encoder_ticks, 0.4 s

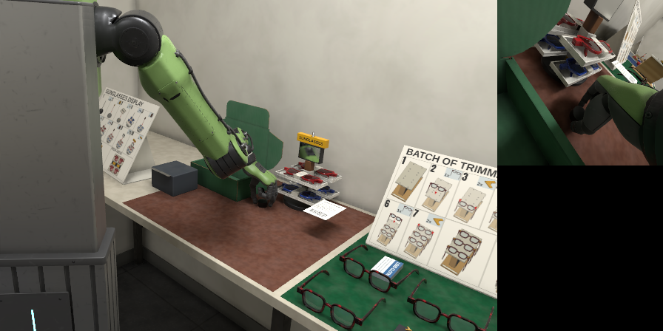R joints 7 35 77 -98 107, 377 -520 17, 0 0 -100, -43 -90 0, 21, tips 15 22 125, 15 72 126, 6 44 74, -10 40 66. Torso joints 783. Base. Camera -820 -274 578, 93 -15 -34, -13 -99 7
2123,2451,2929,936,3265,21,15,22,125,15,72,126,6,44,74,-10,40,66,783,0,0,2048

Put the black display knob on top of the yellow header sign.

2123,2452,2929,936,3265,0,15,29,125,15,63,126,6,44,74,-10,41,65,783,0,0,2048
